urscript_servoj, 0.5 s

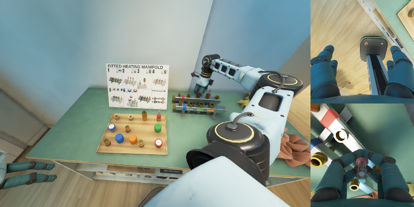R joints 59 98 -65 75 -85 86 -115, 337 -652 108, 0 0 -100, 5 -100 0, 0, tips 19 -4 130, 19 6 130, -19 5 129, -19 -5 129. L joints 81 54 -61 126 -82 111 -18, 368 183 208, 0 0 -100, 0 -100 0, 112, tips 19 66 131, 19 -66 131, -19 -66 131, -19 66 131. Torso joints 605. Base. Head -41 44. Camera 115 -56 550, 54 -48 -69, -66 -75 0
servoj([1.0383, 1.7104, -1.1395, 1.3155, -1.4791, 1.4951, -2.0081]) # right
rq_move(255) # right
set_thumb([0.019, -0.004, 0.130]) # right
set_index([0.019, 0.006, 0.130]) # right
set_middle([-0.019, 0.005, 0.129]) # right
set_ring([-0.019, -0.005, 0.129]) # right
servoj([1.4065, 0.9466, -1.0615, 2.1931, -1.4254, 1.9303, -0.3220]) # left
rq_move(0) # left
set_thumb([0.019, 0.066, 0.131]) # left
set_index([0.019, -0.066, 0.131]) # left
set_middle([-0.019, -0.066, 0.131]) # left
set_ring([-0.019, 0.066, 0.131]) # left
set_torso([0.605])
set_base([0.000, 0.000, 0.0000])
set_head([-0.7203, 0.7619])

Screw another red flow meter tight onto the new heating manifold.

servoj([0.9862, 1.7077, -1.0919, 1.3119, -1.4770, 1.4962, -0.7327]) # right
set_thumb([0.019, 0.020, 0.114]) # right
set_index([0.019, -0.030, 0.103]) # right
set_middle([-0.019, -0.027, 0.104]) # right
set_ring([-0.019, 0.027, 0.105]) # right
servoj([1.4058, 0.9469, -1.0619, 2.1919, -1.4264, 1.9297, -0.3236]) # left
set_base([0.000, 0.000, -0.0002])
